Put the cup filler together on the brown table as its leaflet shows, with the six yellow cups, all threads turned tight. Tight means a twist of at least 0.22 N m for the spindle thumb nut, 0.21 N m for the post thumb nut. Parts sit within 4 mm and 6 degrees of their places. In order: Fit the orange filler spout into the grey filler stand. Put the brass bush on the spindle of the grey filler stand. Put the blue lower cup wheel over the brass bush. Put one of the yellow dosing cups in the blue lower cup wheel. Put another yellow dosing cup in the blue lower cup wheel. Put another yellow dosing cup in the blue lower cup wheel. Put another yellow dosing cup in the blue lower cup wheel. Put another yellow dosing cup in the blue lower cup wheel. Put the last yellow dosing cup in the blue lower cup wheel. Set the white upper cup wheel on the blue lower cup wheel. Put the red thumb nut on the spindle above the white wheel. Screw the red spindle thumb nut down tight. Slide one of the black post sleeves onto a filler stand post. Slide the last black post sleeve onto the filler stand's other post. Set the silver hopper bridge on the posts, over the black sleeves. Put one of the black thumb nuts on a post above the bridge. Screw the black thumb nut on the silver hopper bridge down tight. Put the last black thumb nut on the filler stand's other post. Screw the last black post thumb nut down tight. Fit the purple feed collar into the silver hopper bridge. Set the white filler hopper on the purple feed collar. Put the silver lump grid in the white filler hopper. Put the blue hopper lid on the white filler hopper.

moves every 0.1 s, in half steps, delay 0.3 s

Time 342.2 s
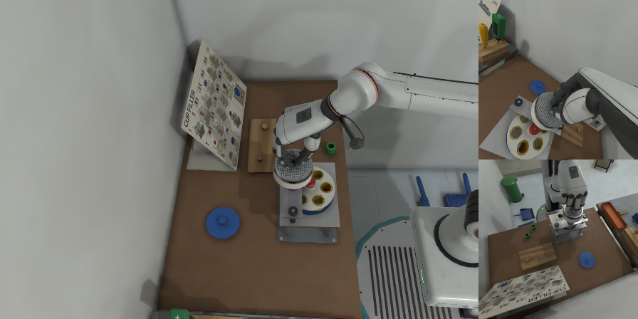C557 R515714386500600500400500508001t521556677i534581678m509576677r486561579l469559572e642649347

R500500498
hold
hold
hold
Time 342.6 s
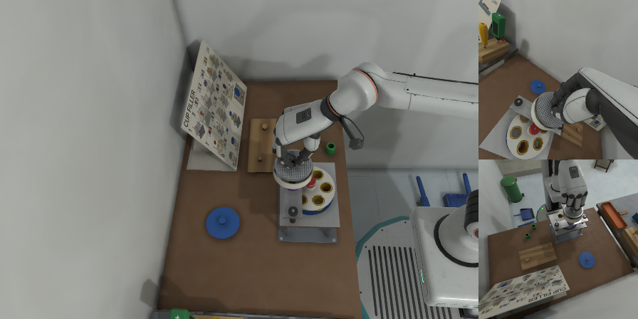C557 R515714386500600500400500508001t521556677i534581678m509576678r486561579l469559572e642649348

R500500500502500498500t502509497i499495499m500496498
R500506500505500494500
R498510500507500493500
R500508500
R500506500
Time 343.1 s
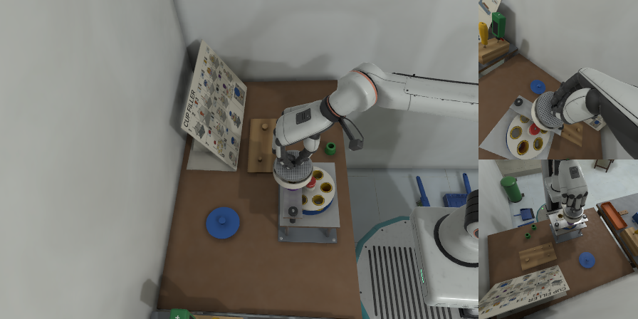C557 R514714386500600501400500508001t521556677i534581678m509576678r486561579l469559572e642649348

R502504500
R502504500
R502504500
R502506500
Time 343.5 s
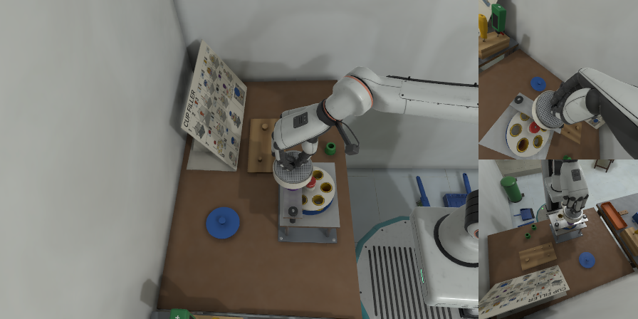C557 R514716386504600503400503508000t521557677i535582679m509575677r486561579l469559572e641649348

R500508500
R500508500
R502510500
R502510500
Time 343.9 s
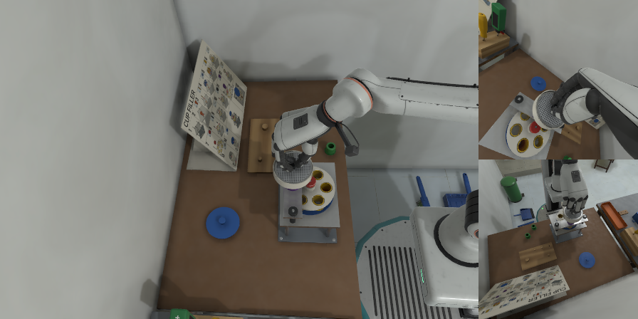C557 R514718386504600504400503508000t521557677i535582679m509575677r486561579l469559572e641649348

R502510500
R500510500
R500510500
R502506500
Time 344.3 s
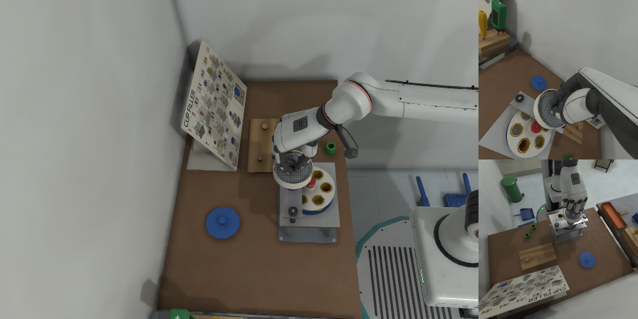C557 R514720386504600503400503508000t521557677i535582679m509575677r486561579l469559572e641649348

R502504500
R502502500
R502504500
Rt501509497i498494498
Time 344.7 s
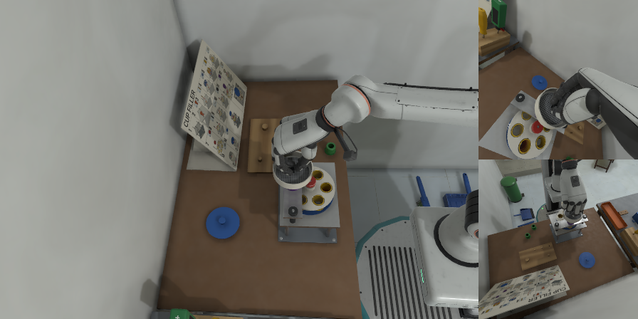C557 R514722386504600503400503508000t521557677i535582679m509574677r486561579l469559572e641649348

Rt501510497m500497499
Rt501512496i498493497
R500504500500500498500
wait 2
R500500500
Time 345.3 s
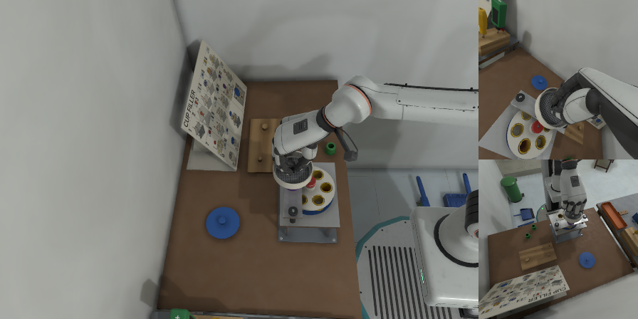C557 R514722386503600504400503508000t521557676i535582678m509574677r486561579l469559572e641649348

hold
hold
R502500500
hold
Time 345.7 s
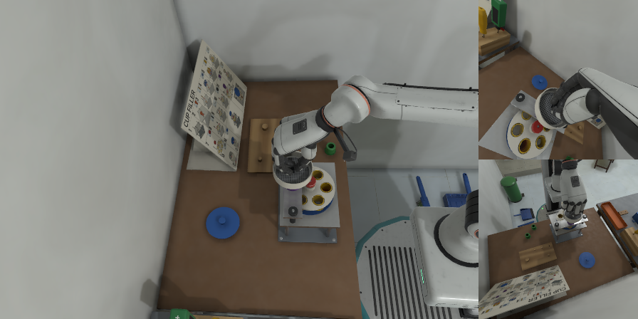C557 R514722386504600504400504508000t521557676i535582678m509574677r486561579l469559572e640649348

R500498500
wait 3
R502500500t501509497i498494498
Rt500503499i499498499m500499499
Rt500499500i500501500m500501500
Rt500499500i500501500m500502500
Rt500498500i500502500m500502500
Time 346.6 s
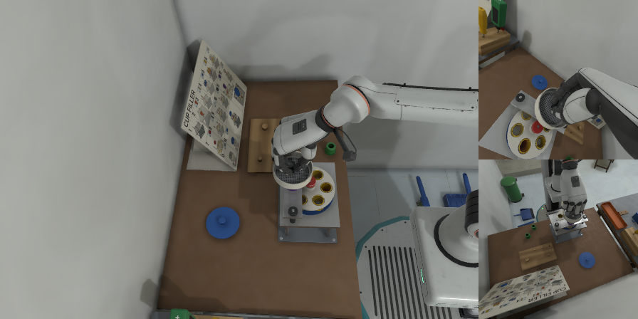C557 R514722386504600504400504508000t521557676i535582678m509574677r486561579l469559572e640649349

Rt500498500i500502500m500503501
Rt500493500i500505500m500509501r501499502l500499502
Ri499505500m500512501r501496504l499500504
Rt500495500i499505500m500510501r500497508l500499505
Rm500503501l502497508
R500496500t500496500i499505499m500502500r499500504l502497505
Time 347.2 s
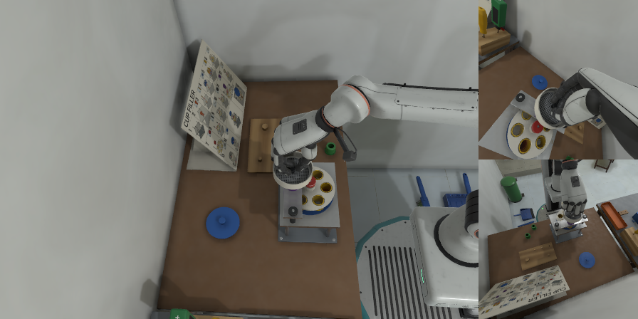C557 R514722386504600504400504508008t521553677i535586678m509578677r486560580l469559573e640649348

R494482499t500491500i499511499m500507500r500500503l500499503
R484468496t500489500i500510500m500509500r500500503l500500503
R457466490500504500500i501503501m500507500r500500503
R427474485500510500500i501497501r500500503
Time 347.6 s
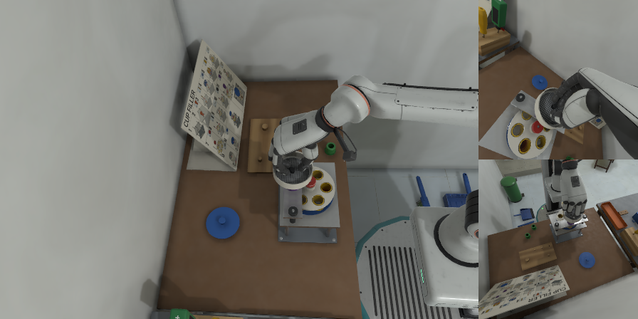C557 R514722386504600504400504508020t521548676i533591678m509587678r486557588l470556581e640649349

R409486481498516502500r500500503l501499501
R405496481500518502500
R406506479500520504500
R406514479500522504500
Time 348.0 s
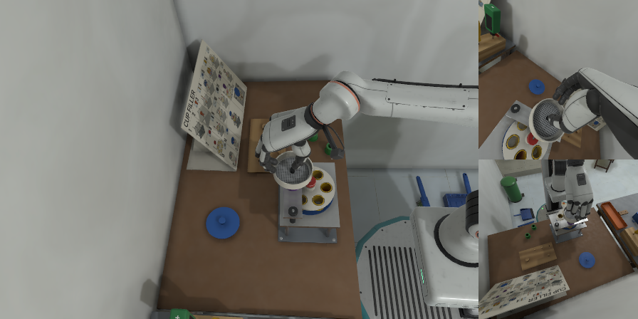C557 R505716384505600503401504511039t521537676i534598678m509596678r486557592l469556584e633649351

R409528481500522504500
R415542482500522504500
R427558483500522504500
R441570486501522506500
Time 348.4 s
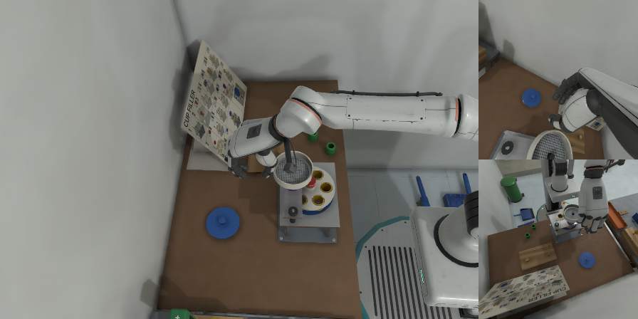C557 R483717380505600502404504527038t521537676i534596678m509596678r486557594l470555585e615652354

R455582491501524506500
R465592492500524504500
R476596496500522504500
R484598496500522504500
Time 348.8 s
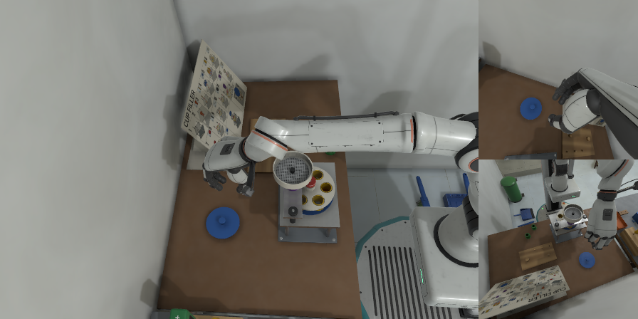C557 R468727377504600501409504540038t521537676i534596678m509596678r486557594l470555585e599659354

R490598497500522504500
R494598499502520504500
R498592500502516502500
R500582498500514502500
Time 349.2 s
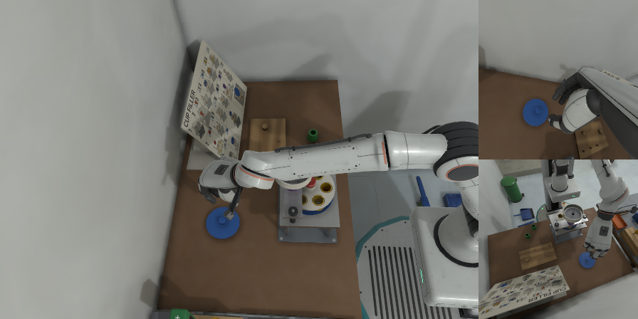C557 R460749375502600500418502558038t521537676i534596678m509596678r486557594l470555585e590664352

R502564500500510502500
R504548500
R504526500500502500500
hold
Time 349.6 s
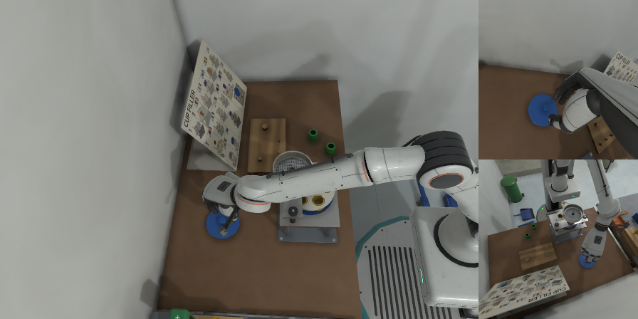C557 R459767375501600500426501567038t521537676i534596678m509596678r486557594l470555585e583669351

hold
hold
hold
hold
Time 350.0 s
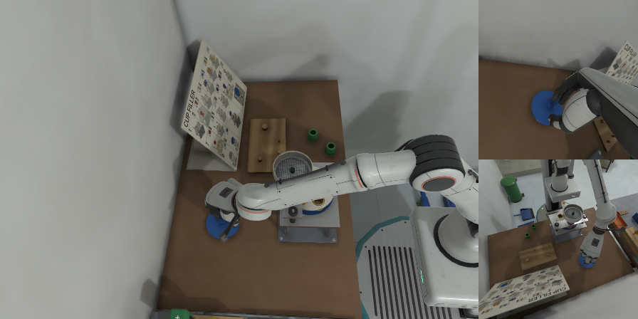C557 R459776375501600499428501570038t521537676i534596678m509596678r486557594l470555585e580671351

R502498502
hold
R502498502
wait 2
R492504503
R483512506
R483524508502502502500
R487530507t500502500i500496500m500497500
R496530502t500504500i500494500m500495500
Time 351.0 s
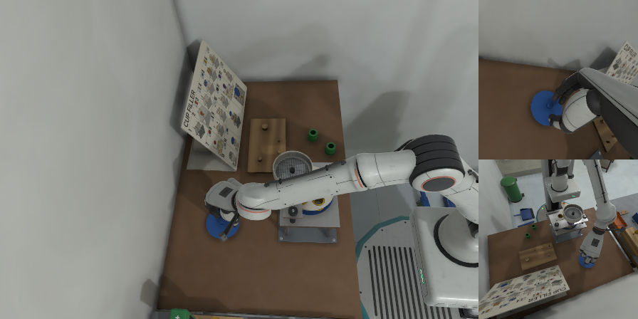C557 R458776375500600500428501570038t521537676i534596678m509596678r486557594l470555585e580672351

R500522502t500504500
R502512500t501500500i500499500m501500500
Rt500503499i499497499m500498499r500500499l500500499
Rt500501500i500499500m500499500r499500500l500501500
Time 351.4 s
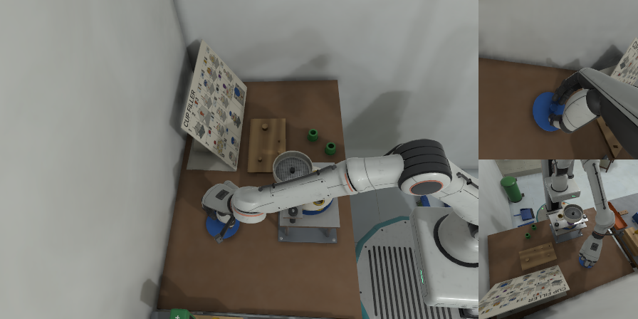C557 R455783376500600500429500570033t521539676i534593678m509593678r486557594l470555585e576675351

Ri500498500
Rt500504499i500497499m500498499r500501498l500500498
Rt500503500i500495500m500496500r500500501l501500500
Rt500503500r500500501
Ri500497501m500497501
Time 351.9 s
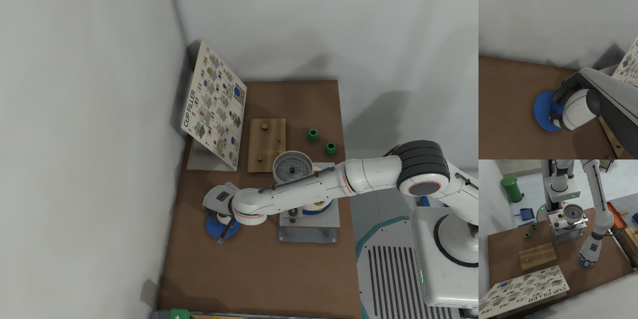C557 R455784376500600500429499570027t521541676i534589678m509591678r485557593l470556584e575676351

Rt500503501i500495500m500496501
Ri500494500m500495500
Rt500501500i500498499m500494499
Rt500502499i499497499m500498499
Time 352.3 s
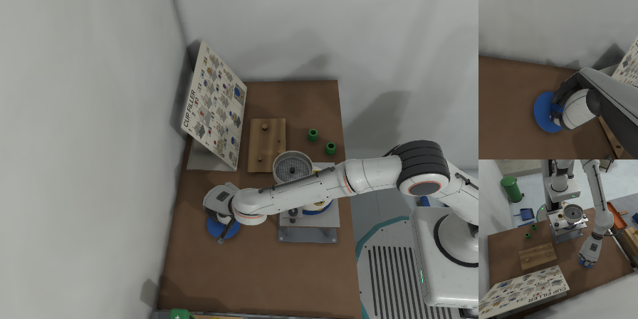C557 R455784376500600500429499570019t522545676i534584679m509586678r486557594l470556584e575676351

Rt500508498i499496499m500498499r500500499l500500499
Rt501512497i499495498m500497498r500500496l500500496
Ri499495498l501500496
Rr500500496l501501496
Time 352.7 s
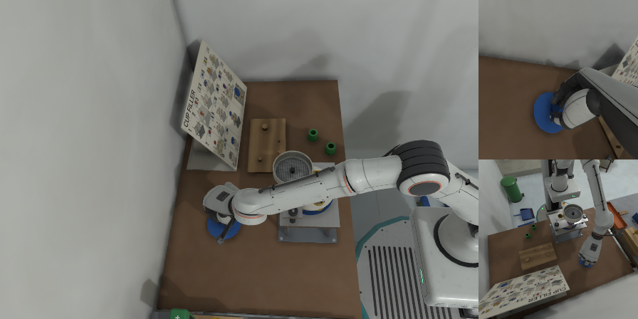C557 R455784376500600500429499570016t521545677i534582678m509583678r486557594l470556584e575676351

Rm499496499r500500496l501501496
Rr500501496
Rr500501496l500501497
Rr500501496l500501497
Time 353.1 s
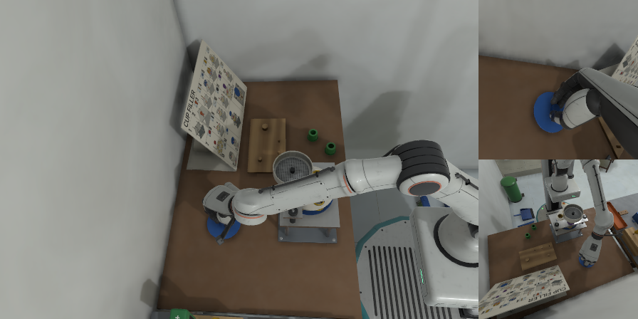C557 R455784376500600500429499570014t521547677i534581678m509583678r486557589l470557580e575676351

R502494500
R502474500m500496498r500501496l500501497
R502448500500498500500
R502426502500496500500
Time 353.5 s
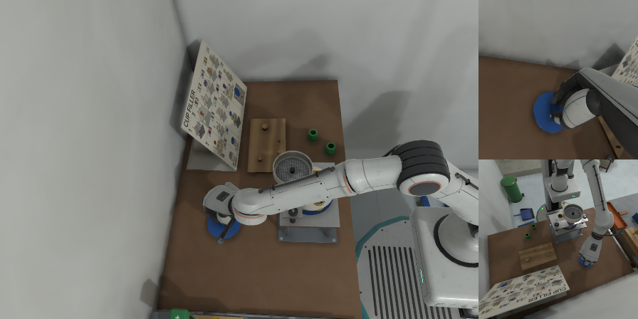C557 R455784376500600500429499570014t521547677i534581678m508583678r486558584l470558575e575676351

R504414502500492500500r499502499l500501499
R504404502500488500500
R506396503500484500500
R510396501498482500500t501512497i499494498m500495498r500502499
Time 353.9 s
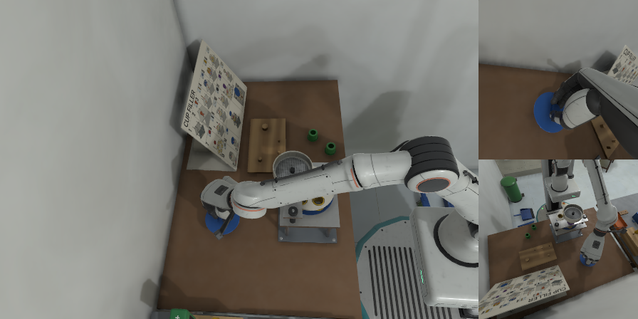C557 R455773376499600501427499569014t521547676i534581678m509583678r486559581l469559573e579673351

R512396501498480498500t501513497i499493498
R516396504500480500500
R520398506500480500500m500494498
R527398507498480500500t501513496
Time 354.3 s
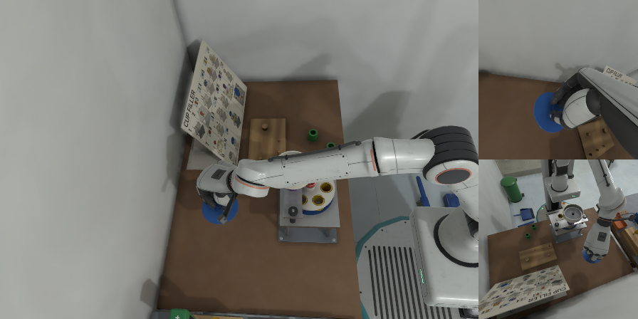C557 R456751377499600500419499559014t521547677i534581678m509583678r486561580l469560572e586666352

R536402506498480500500
R547410509500478500500
R557416512500478500500
R571428515498480498500
